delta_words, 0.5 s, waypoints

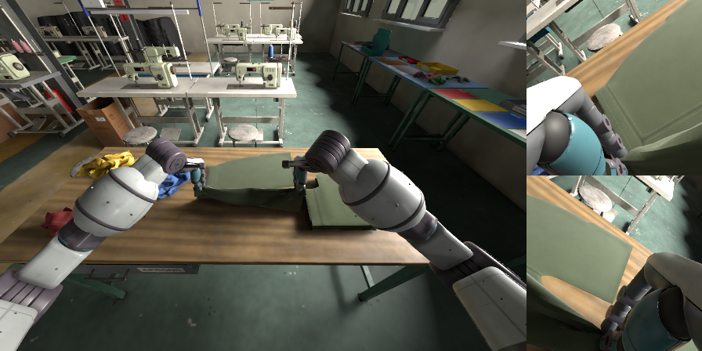R 137 496 442, 1 100 -9, 0 9 100, 0, tips 24 47 153, 31 65 155, 7 59 153. L -271 562 506, -1 100 -10, 1 -10 -100, 1, tips 21 -43 154, 30 -63 155, 7 -65 154. Base. Head 0 45. Camera 1472, 0 71 71, 100 0 0

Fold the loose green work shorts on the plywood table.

R up 20 away 80 tipaway 0t502535484i498476488m500491495 L up 15 away 40 tipaway 0 close 1t506461483i498526487m500512494 B499500500
